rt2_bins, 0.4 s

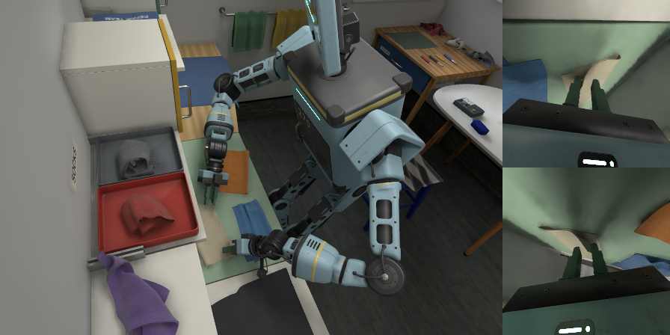R 486 18 30, 33 69 -65, -90 1 -44, 20. L 476 230 28, 55 -44 -71, 79 0 61, 20. Base. Camera 657 667 1012, -30 -59 -75, -93 35 10

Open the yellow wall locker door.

0 123 118 141 128 128 128 186 119 136 141 128 128 128 186 128 128 128
